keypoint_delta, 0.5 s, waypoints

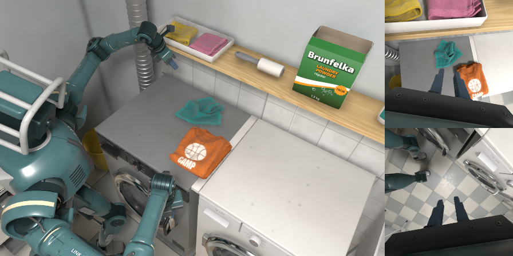R -79 998 473, 0 100 -1, 97 0 24, 26. L -73 763 1034, 41 87 27, 54 1 -84, 24. Base. Camera 1998, 1 75 66, 100 -1 0

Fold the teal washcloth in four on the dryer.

R500500500 L501677548436525441461526452 B500500500
